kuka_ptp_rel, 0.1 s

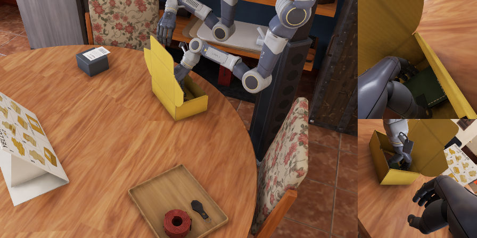R joints 43 8 9 100 54 -114 -86, 353 -301 137, 15 21 -97, 55 80 25, 26, tips 15 26 124, 21 67 125, 4 67 125, -13 68 122, -27 70 110. L joints -22 17 -41 77 -24 -78 73, 411 -72 24, 1 0 -100, -99 -14 -1, 76, tips 15 -2 125, 21 -92 126, 4 -93 126, -13 -93 121, -28 -90 108. Torso joints 659. Base. Camera 856 1138 1038, -27 -68 -68, -94 35 2

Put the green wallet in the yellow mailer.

R: GRIP(26.5)
L: PTP_REL {A1 -0.04, A2 0.04, A3 0.00, A4 -0.19, A5 0.01, A6 0.13, A7 0.09}
L: GRIP(60.7)
L: SET_thumb({thumb_x 0.0, thumb_y 6.0, thumb_z -1.0})
L: SET_index({index_x 0.2, index_y -4.2, index_z -1.2})
L: SET_middle({middle_x -0.1, middle_y -1.0, middle_z 0.0})
L: SET_ring({ring_x -0.1, ring_y -1.7, ring_z -0.1})
